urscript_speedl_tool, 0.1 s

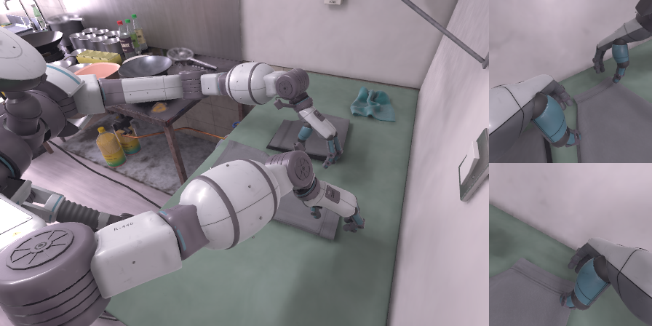R 212 630 444, 10 98 18, 93 -3 -36, 61, tips 21 18 153, 30 98 155, 5 99 155. L 200 600 658, -8 98 -20, -86 3 51, 61, tips 21 -17 153, 29 -98 154, 6 -99 154. Base. Camera 697, -4 68 73, 100 5 0

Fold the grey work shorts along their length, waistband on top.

speedl(in_tool([-0.001, 0.002, 0.024, 0.00, 0.00, 0.00]), a=5) # right
rq_move(124) # right
set_thumb([0.000, 0.000, 0.000]) # right
set_index([0.000, 0.000, 0.000]) # right
set_middle([0.000, 0.000, 0.000]) # right
speedl(in_tool([0.055, -0.157, 0.043, -0.01, 0.02, -0.09]), a=5) # left
rq_move(123) # left
set_thumb([0.000, 0.000, 0.000]) # left
set_index([0.000, 0.000, 0.000]) # left
set_middle([0.000, 0.000, 0.000]) # left
set_base([0.000, 0.000, 0.00])
